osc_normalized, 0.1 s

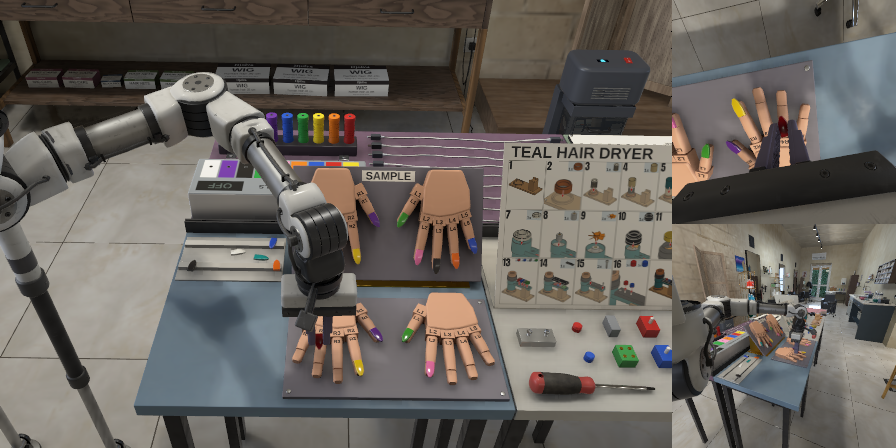R 752 -52 923, 0 1 -100, -99 -14 0, 12. Base. Camera 822 -661 1665, -6 77 -64, 100 9 2

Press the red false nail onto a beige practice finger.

[0.048, -0.061, -0.035, 0.000, 0.000, 0.000, 0.99, 0.000, 0.000, 0.000]
